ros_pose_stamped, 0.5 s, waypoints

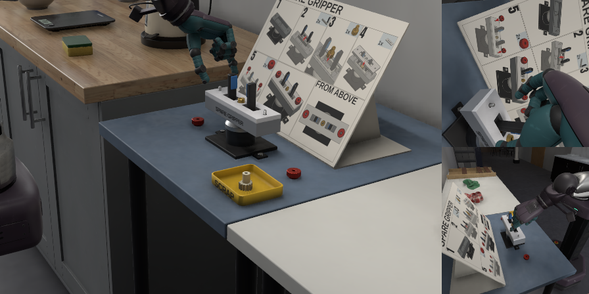R 617 216 137, 12 -45 -89, 97 24 1, 45, tips 15 6 124, 15 88 126, 7 43 74, -10 40 66, -22 39 59. Base. Camera -121 -1021 577, 47 79 -39, 86 -51 1
pose: {position: {x: 0.6171, y: 0.2156, z: 0.1366}, orientation: {x: 0.600, y: 0.763, z: -0.144, w: 0.191}}
gripper: {position: 0.0449}
thumb: {thumb_x: 0.0148, thumb_y: 0.0058, thumb_z: 0.1243}
index: {index_x: 0.0148, index_y: 0.0880, index_z: 0.1259}
middle: {middle_x: 0.0066, middle_y: 0.0435, middle_z: 0.0737}
ring: {ring_x: -0.0101, ring_y: 0.0397, ring_z: 0.0659}
little: {little_x: -0.0215, little_y: 0.0386, little_z: 0.0595}
base: {forward: 0.0000, left: 0.0000, turn_left: 0.000}

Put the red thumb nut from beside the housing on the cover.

pose: {position: {x: 0.6040, y: 0.2912, z: 0.0484}, orientation: {x: 0.470, y: 0.836, z: -0.138, w: 0.247}}
gripper: {position: 0.0451}
thumb: {thumb_x: 0.0148, thumb_y: 0.0052, thumb_z: 0.1244}
index: {index_x: 0.0148, index_y: 0.0890, index_z: 0.1259}
middle: {middle_x: 0.0066, middle_y: 0.0435, middle_z: 0.0738}
ring: {ring_x: -0.0101, ring_y: 0.0397, ring_z: 0.0660}
little: {little_x: -0.0213, little_y: 0.0386, little_z: 0.0594}
base: {forward: 0.0001, left: -0.0001, turn_left: 0.000}
